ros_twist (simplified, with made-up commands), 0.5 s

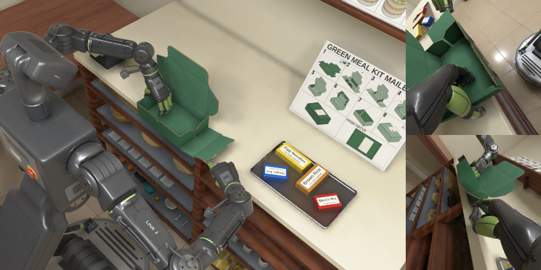R 426 -321 848, 45 34 -83, 22 86 47, 0, tips 33 78 94, 29 109 122, 5 40 64, -10 37 59, -22 38 55. L 473 67 876, 1 22 -98, 2 98 22, 66, tips 15 -6 125, 21 -87 125, 3 -88 125, -12 -88 122, -27 -89 109. Base. Camera -288 -831 2084, 50 42 -76, 68 -73 5

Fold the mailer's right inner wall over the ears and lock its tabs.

right_twist: {linear: {x: 0.064, y: 0.107, z: 0.126}, angular: {x: 0.13, y: 0.46, z: 0.44}}
right_gripper: {position: 0.000}
right_thumb: {thumb_x: 0.000, thumb_y: 0.000, thumb_z: 0.000}
right_index: {index_x: -0.001, index_y: 0.003, index_z: -0.001}
right_middle: {middle_x: 0.000, middle_y: 0.000, middle_z: 0.000}
right_ring: {ring_x: 0.000, ring_y: 0.000, ring_z: 0.000}
right_little: {little_x: 0.000, little_y: 0.000, little_z: 0.000}
left_twist: {linear: {x: 0.001, y: 0.000, z: 0.000}, angular: {x: 0.00, y: 0.00, z: 0.00}}
left_gripper: {position: 0.066}
left_thumb: {thumb_x: 0.000, thumb_y: 0.000, thumb_z: 0.000}
left_index: {index_x: 0.000, index_y: 0.000, index_z: 0.000}
left_middle: {middle_x: 0.003, middle_y: 0.000, middle_z: -0.001}
left_ring: {ring_x: 0.000, ring_y: 0.000, ring_z: 0.000}
left_little: {little_x: 0.000, little_y: 0.000, little_z: 0.000}
cmd_vel: {linear: {x: 0.000, y: 0.000}, angular: {z: 0.000}}
